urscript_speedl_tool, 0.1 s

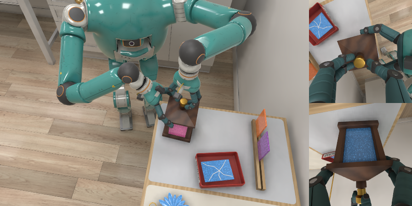R 84 786 505, 69 70 -16, 24 -1 97, 110, tips 0 -66 145, 12 60 147, -12 63 147. L 111 717 498, 1 100 -1, -85 1 52, 26, tips 0 22 145, 12 -21 146, -12 -21 146. Base. Camera 1691, 1 83 56, 100 -1 0

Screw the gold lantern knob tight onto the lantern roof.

speedl(in_tool([0.000, 0.000, 0.000, 0.00, 0.00, 0.00]), a=5) # right
rq_move(63) # right
set_thumb([0.000, 0.000, 0.000]) # right
set_index([0.000, 0.000, 0.000]) # right
set_middle([0.000, 0.000, 0.000]) # right
speedl(in_tool([0.005, -0.003, 0.000, 0.01, 0.03, -2.23]), a=5) # left
rq_move(200) # left
set_thumb([0.000, 0.000, 0.000]) # left
set_index([0.000, 0.000, 0.000]) # left
set_middle([0.000, -0.013, 0.000]) # left
set_base([0.000, 0.000, 0.00])
